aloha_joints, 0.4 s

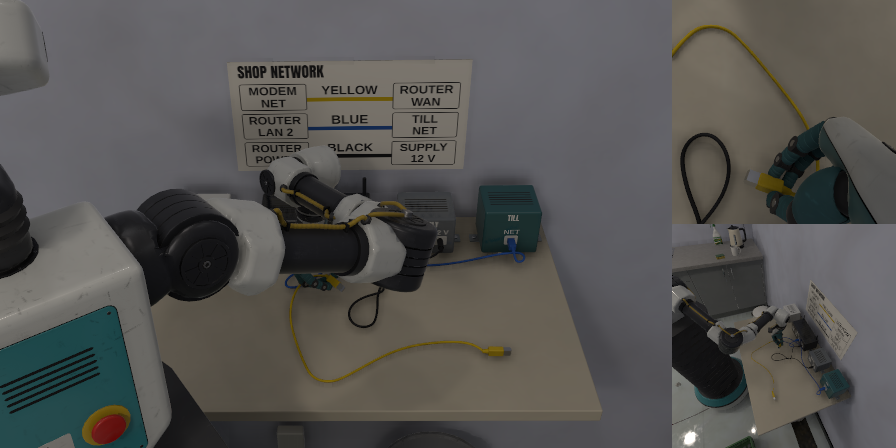R joints -8 64 94 71 -86 -83, 299 -555 55, -7 -49 -87, 3 87 -50, 7, tips 15 36 124, 24 59 125, 7 57 125, -10 43 56, -22 42 51. Torso joints 444. Base. Camera -651 55 994, 68 -45 -59, -56 -83 -2
[-0.134, 1.120, 1.648, 1.240, -1.505, -1.447, 0.08, 0.015, 0.036, 0.124, 0.024, 0.059, 0.125, 0.007, 0.057, 0.125, -0.010, 0.043, 0.056, -0.022, 0.042, 0.051, 0.444, 0.000, 0.000, 0.000]

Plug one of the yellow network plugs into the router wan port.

[-0.160, 1.112, 1.720, 1.116, -1.341, -0.862, 0.00, 0.017, 0.054, 0.117, 0.022, 0.049, 0.122, 0.006, 0.049, 0.122, -0.010, 0.043, 0.056, -0.022, 0.042, 0.051, 0.444, 0.000, 0.000, 0.001]
